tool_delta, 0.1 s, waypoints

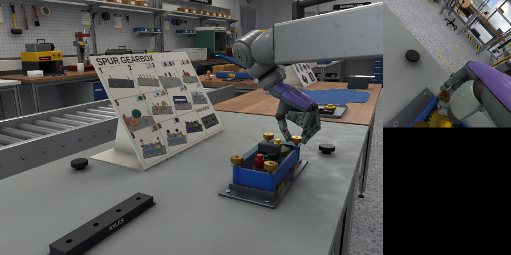R 242 213 713, -1 100 1, 95 1 -31, 18, tips 15 30 122, 24 63 122, 6 63 122, -8 29 64, -17 31 57. Base. Camera 1137, -1 25 97, 100 2 0

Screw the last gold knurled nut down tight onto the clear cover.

R499500499500499448502t501499500i500501500m500501500r500500500l501499502 B500500500
